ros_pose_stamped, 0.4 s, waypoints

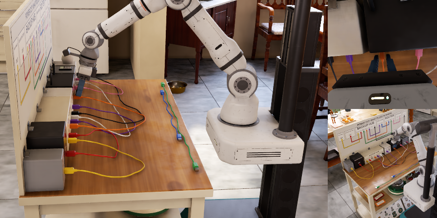R 685 -132 826, 27 1 -96, 3 -100 0, 22. Base. Camera 555 1654 1471, -11 -92 -37, -99 11 3
pose: {position: {x: 0.6850, y: -0.1316, z: 0.8263}, orientation: {x: -0.990, y: -0.013, z: -0.138, w: 0.001}}
gripper: {position: 0.0220}
base: {forward: 0.0000, left: 0.0000, turn_left: 0.000}

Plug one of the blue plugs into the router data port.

pose: {position: {x: 0.6495, y: -0.1452, z: 0.8472}, orientation: {x: -0.987, y: 0.080, z: -0.136, w: -0.009}}
